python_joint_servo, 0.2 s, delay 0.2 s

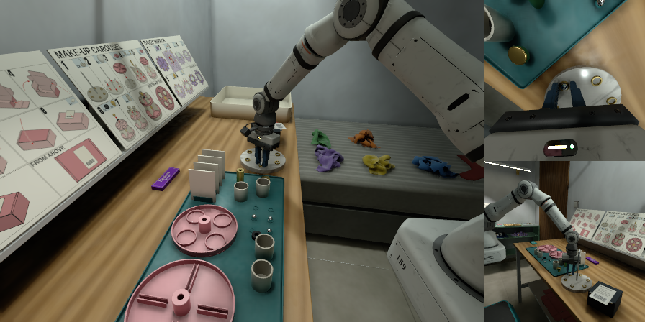R joints 52 52 85 0 43 -102, 436 -491 38, 0 0 -100, 77 -64 0, 23. Torso joints 502. Camera 469 288 483, 5 -87 -50, -100 -7 2
arm.servo_j([0.916, 0.912, 1.484, -0.004, 0.742, -1.789])
arm.gripper.move(0.023)
torso.move(0.502)

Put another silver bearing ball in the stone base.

arm.servo_j([0.914, 0.885, 1.497, -0.004, 0.756, -1.786])
